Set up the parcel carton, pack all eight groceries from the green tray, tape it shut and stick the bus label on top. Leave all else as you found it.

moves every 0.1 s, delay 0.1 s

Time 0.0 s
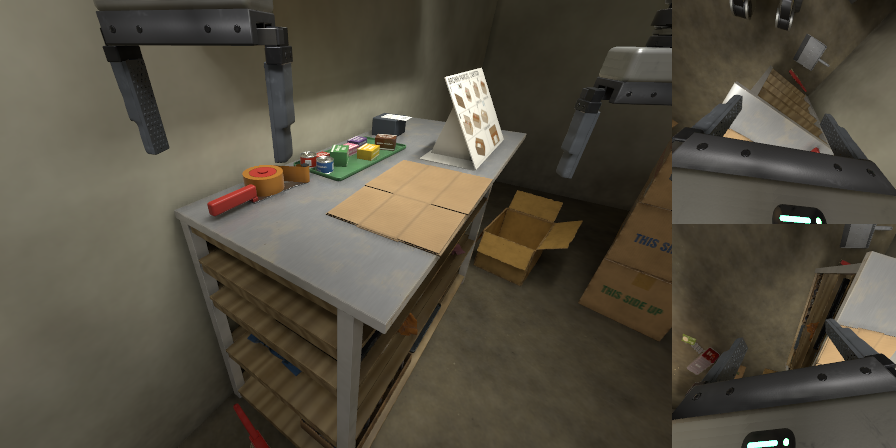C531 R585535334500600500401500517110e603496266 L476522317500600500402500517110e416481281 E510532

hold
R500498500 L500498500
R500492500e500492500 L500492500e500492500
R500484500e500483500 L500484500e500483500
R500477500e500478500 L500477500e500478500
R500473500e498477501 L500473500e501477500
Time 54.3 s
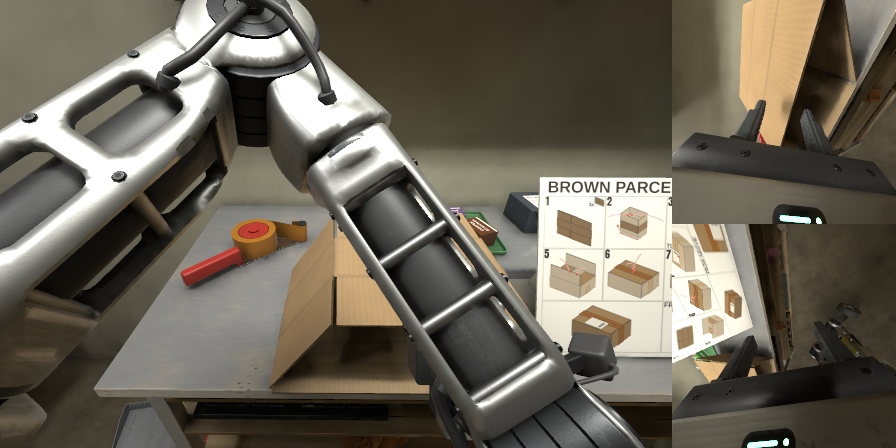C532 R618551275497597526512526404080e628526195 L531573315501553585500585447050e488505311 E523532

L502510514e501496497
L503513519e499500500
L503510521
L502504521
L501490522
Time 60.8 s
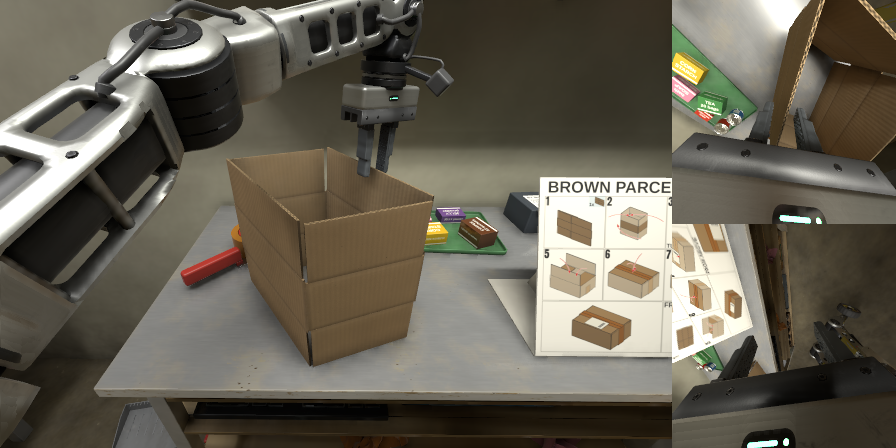C532 R618551275497597526512526404080e628526195 L517546368494600496420493440030e472508320 E523532

L500479499
L500490500
L500497500
hold
hold
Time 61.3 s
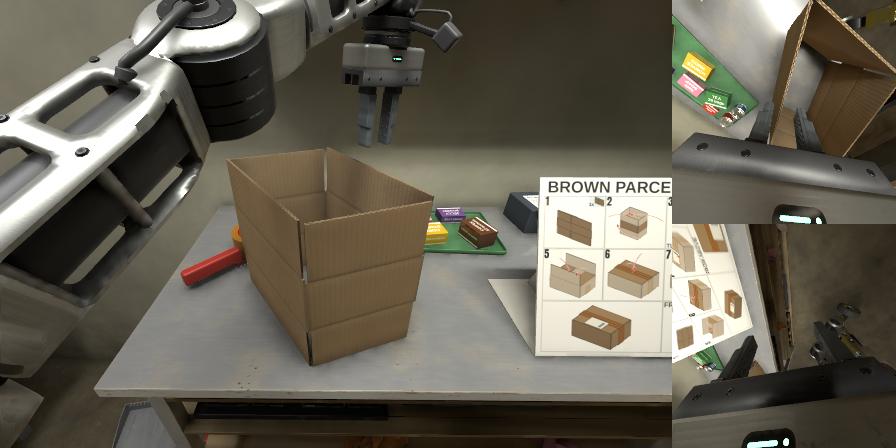C532 R618551275497597526512526404080e628526195 L517536368494600496420493440030e479505316 E523532

L500496502503500498500
L501490502507500496500
L501483503511500494500
L502479503513500492500
L502481503512500493500e473484497
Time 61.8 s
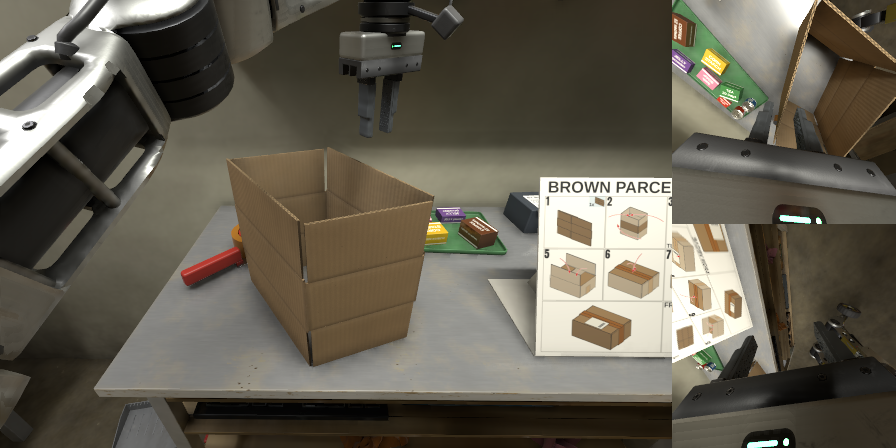C532 R618551275497596526512526404080e628526195 L518530369501600508420506440030e471501317 E523532

L501487502508500495500
L501494501504500497500
hold
L500500500
hold
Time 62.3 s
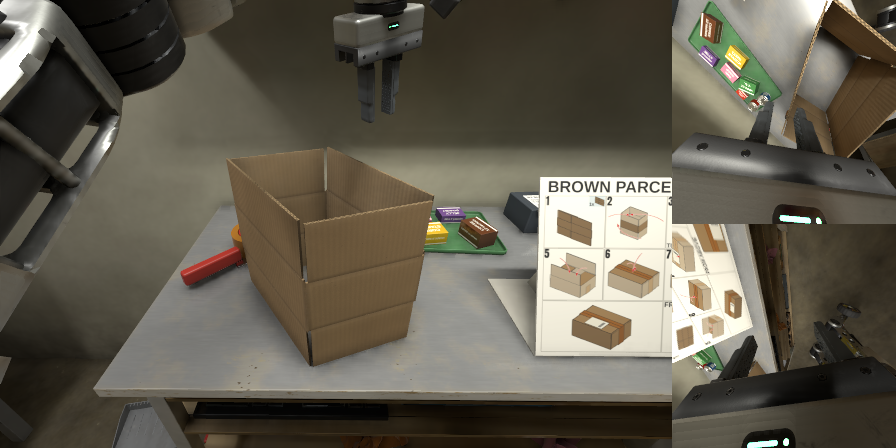C532 R618550275497596526512526404080e628526195 L518525370508598519421517441030e462496316 E523532

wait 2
R500498500e500497500 L500498500e501497500
R500491500e500490500 L500491500e501491500
R500484500e500484500 L500483500e501484500
R500481500e500481500 L500481500e501481500
R500484500e500483500 L500484500e500483501
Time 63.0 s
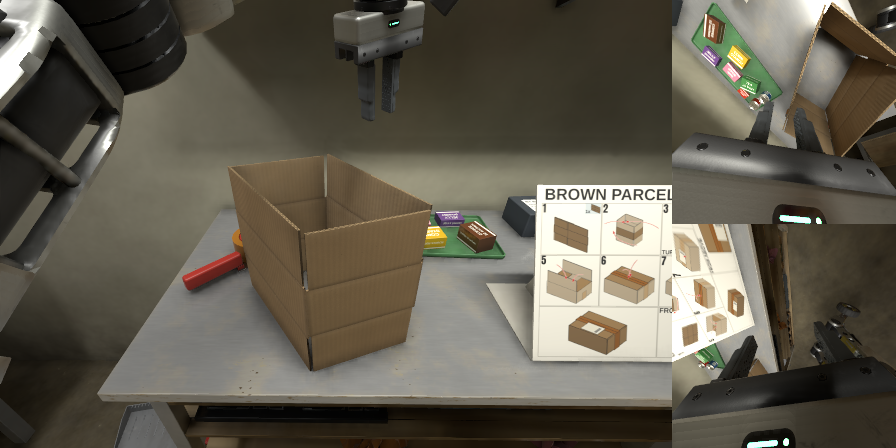C532 R618550275497597526512526404080e628526195 L518525370508598519421517442030e462497316 E523532

R500491500e500490500 L500491500e499490501
Le500497502
R500500500
hold
hold
hold
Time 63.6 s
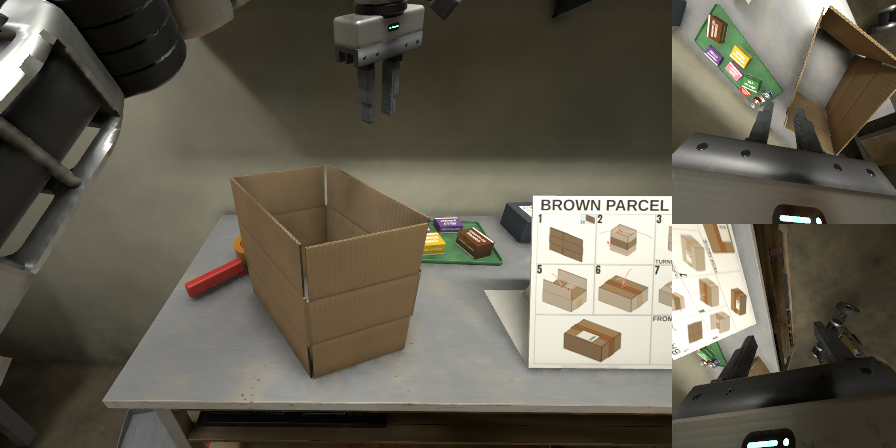C532 R618551275497597526512526404080e628526195 L518526370508598519421517441030e462497316 E523532

B503500506
B508500520
L499501502 B515500538
B520501552
R499500503 L498501502 B524502561
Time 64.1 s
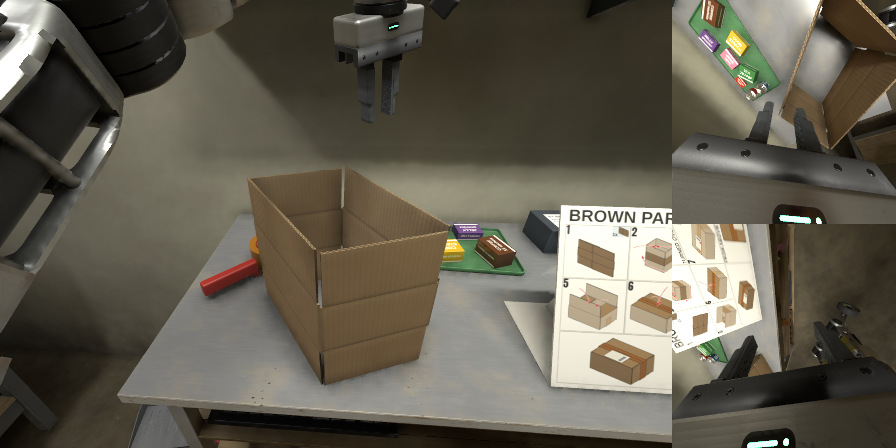C532 R618551276497596526512526404080e627526192 L518525370507598519421517441030e463497316 E523532

B525502564
B524501562
B520501554
B515501541
R500500498 B509500524
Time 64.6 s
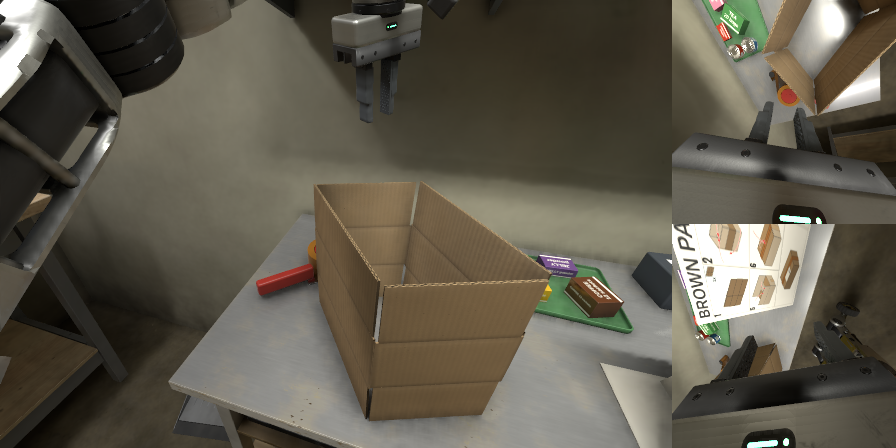C532 R618551276497597526512526404080e627525192 L518526370508598519421517441030e462496316 E523532

L501499499
R501500497 L503499498 B500500501
B500500502
B502500505
B503500506
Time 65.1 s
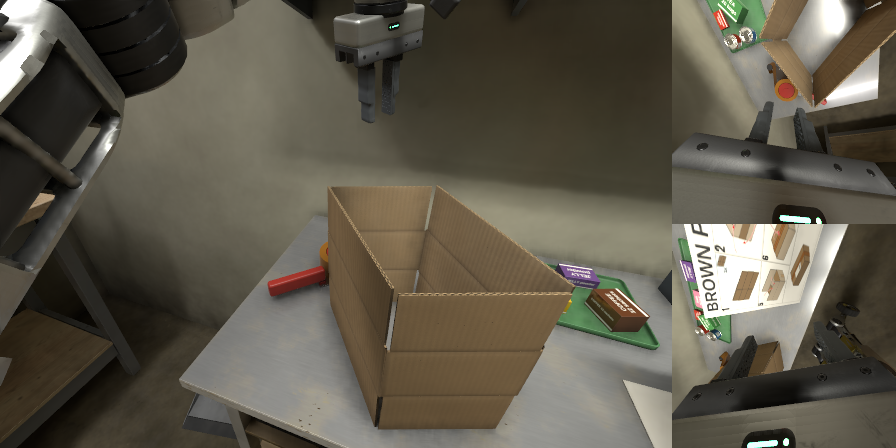C532 R618551275497596526512526404080e628526195 L518525370508598519421517442030e462497317 E523532

B503500508
B503500510
B504500511
B505500512
B506500513
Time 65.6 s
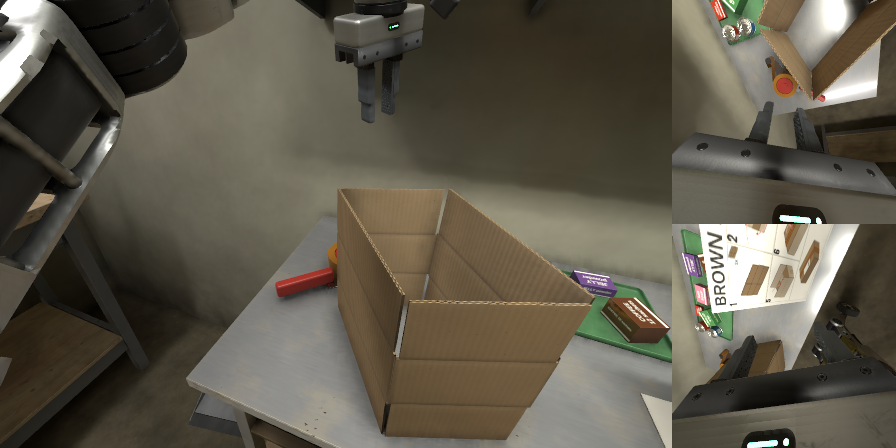C532 R618551275497596526512526404080e627526194 L518525370508598519421517441030e462497316 E523532

B506500514
B506500515
B506500516
B506500517
B506500517
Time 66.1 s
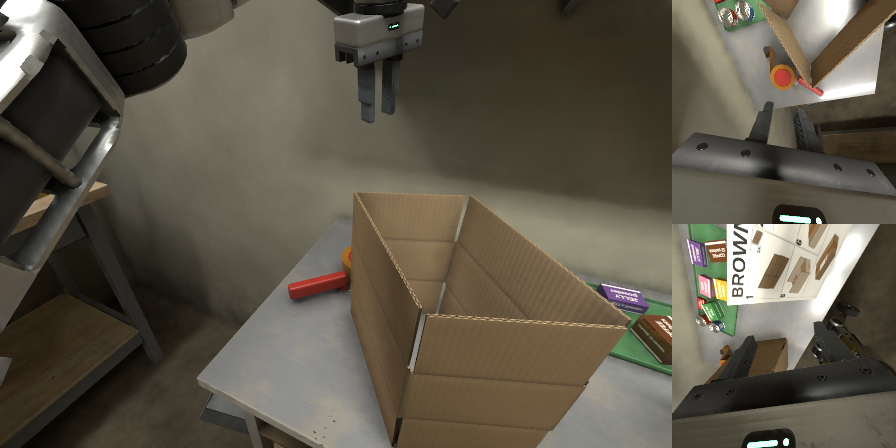C532 R618551275497597526512526404080e627526194 L518525370508598519421517441030e462497316 E523532

B506501517
B507501517
B507500517
B507500517
R501500500 B506500517
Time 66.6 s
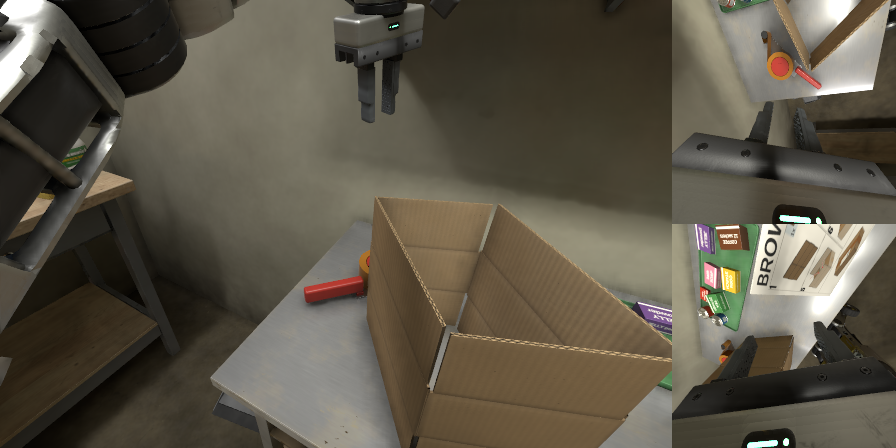C532 R618551275497597526512526404080e627526194 L518526370508598519421517441030e462497316 E523532

B506500517
B506500516
B506500514
B505500513
B505500512
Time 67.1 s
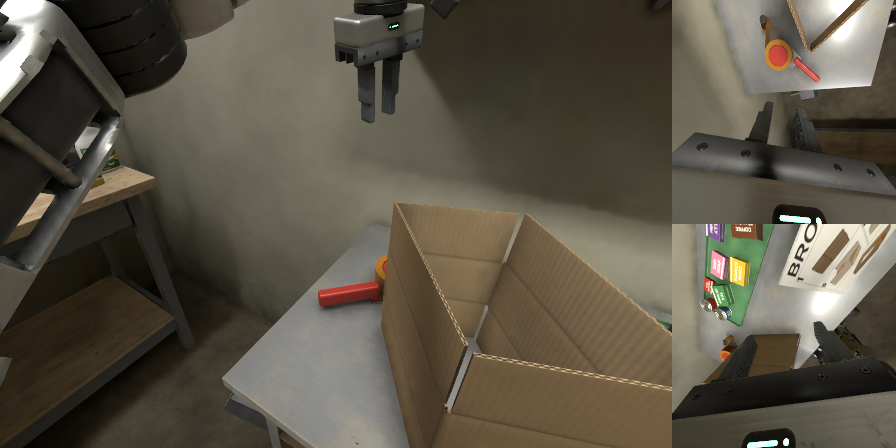C532 R618551275497597526512526404080e627526194 L518526370508598519421517441030e462497316 E523532

B504500511
B504500510
B503500509
B503500507
B502500505
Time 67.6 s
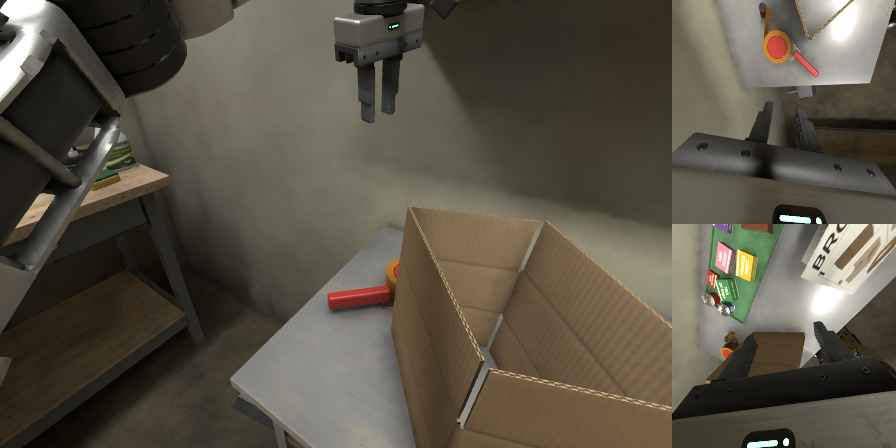C532 R618551275497597526512526404080e628526195 L518526370508598519421517441030e462497316 E523532

B501500504
hold
hold
B501500501
B502500503
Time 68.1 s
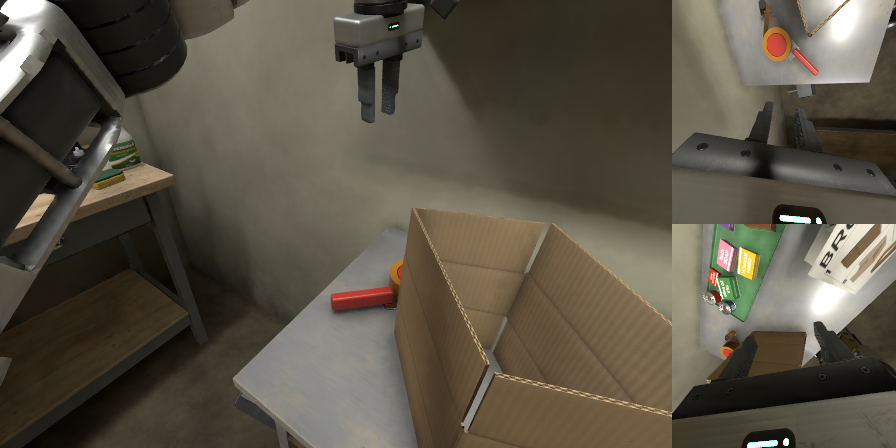C532 R618551275497597526512526404080e628526195 L518525370508598519421517441030e462497316 E523532

B502500505
B502500506
B502500506
B503500507
B503500508
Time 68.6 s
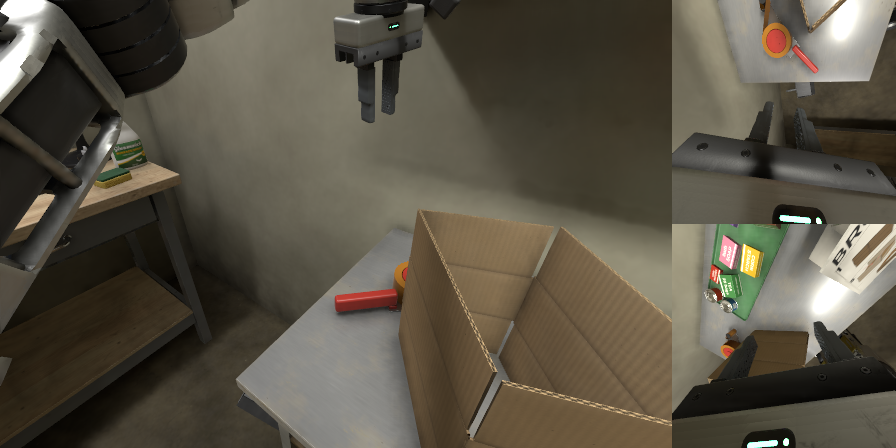C532 R618551275497596526512526404080e628526195 L518525370508598519421517441030e462497316 E523532

B503500508
B503500508
B503500508
B503500507
B502500505
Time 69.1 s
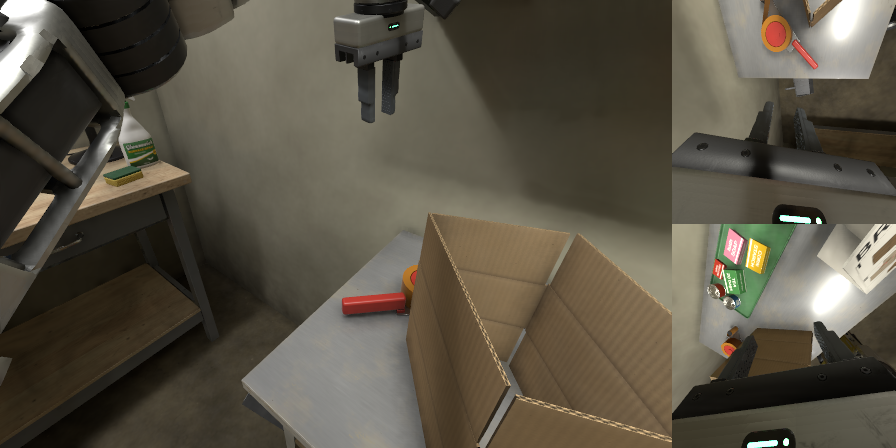C532 R618551275497597526512526404080e628526195 L518526370508598519421517441030e462497316 E523532

B501500504
B501500503
hold
hold
hold
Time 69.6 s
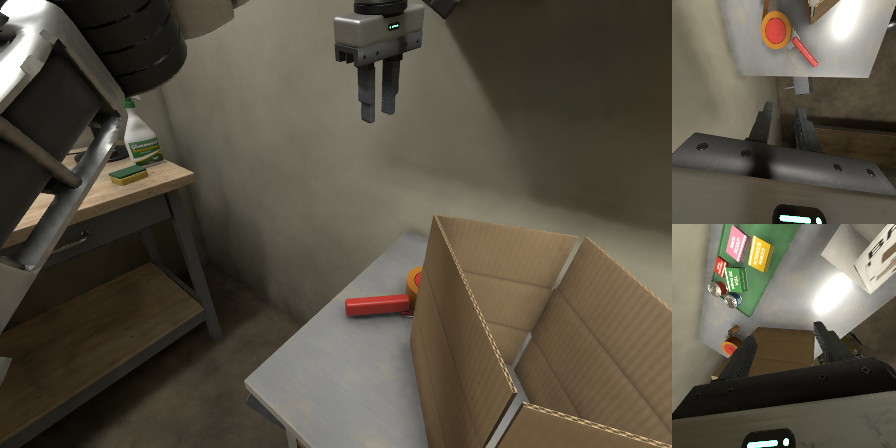C532 R618551275497597526512526404080e628526195 L518526370508598519421517441030e462497316 E523532

hold
E487508
E461524
E429543
E406557
E403559
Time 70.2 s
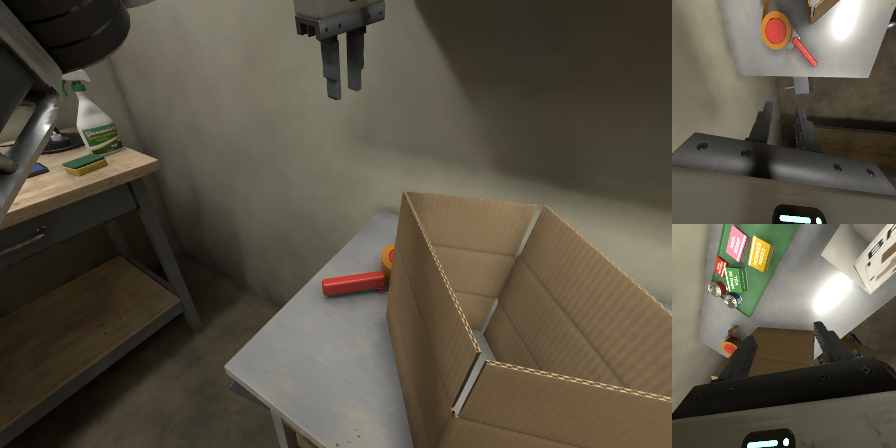C537 R610549291493597525525526407080e631524213 L499524371505598519429517431030e451495311 E516537

E422548
hold
hold
hold
hold
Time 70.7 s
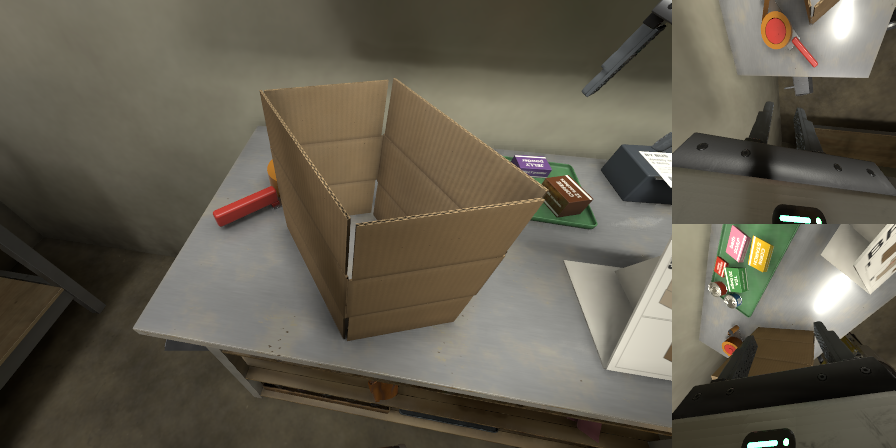C550 R581545329485597521557526422080e628520263 L448519363498598520459517410030e425490288 E494550

hold
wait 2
R497500499499500500528 L501506498499494499470
R494499497498501500500 L503513495498487498500
R489498495497502500500 L505520492496477497500
R486497494496503500500 L507524489495469495500
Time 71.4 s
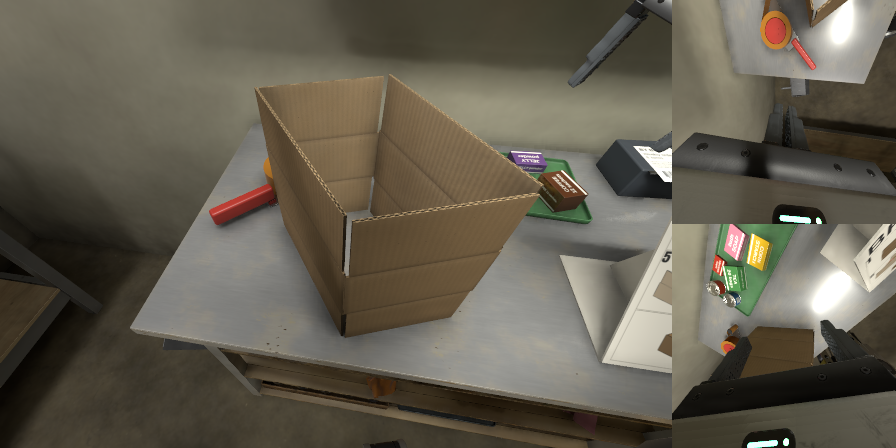C550 R579544329484597520557525422108e628519265 L448522361497598518469516406000e423491288 E494550

R485497493495503501500 L509524488495464494500
R484497493494503501500 L510520489495463494500
R484497492494502501500 L511516489496462494500
R485496492495502501500 L511513489498462494500
R484496492495502501500 L511509490499461494500e495496495
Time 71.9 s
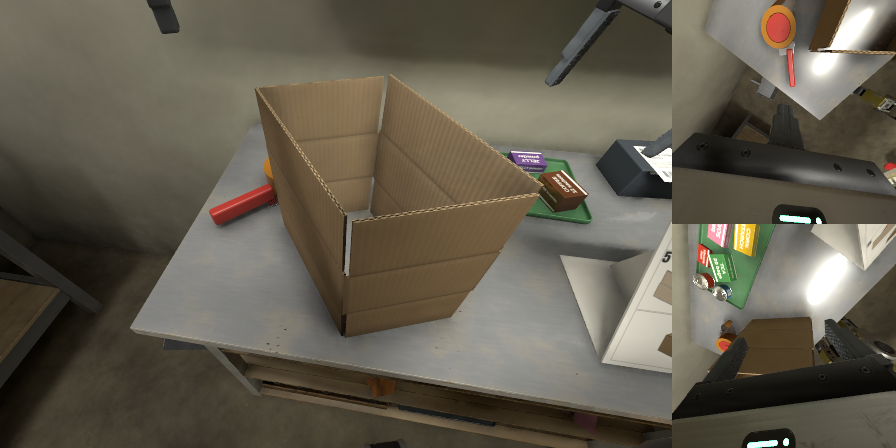C550 R571543325484598511553518417108e625515270 L453534355499600508534508406000e420494288 E494550

R484495492495502500500 L512506491499461495500e498493495
R485496492495502500500 L512504492499461496500
R484496492495502501500 L512502493500460496500
R484496492495502501500 L513501494500460497500
R484496492496501501500 L513500495500461498500
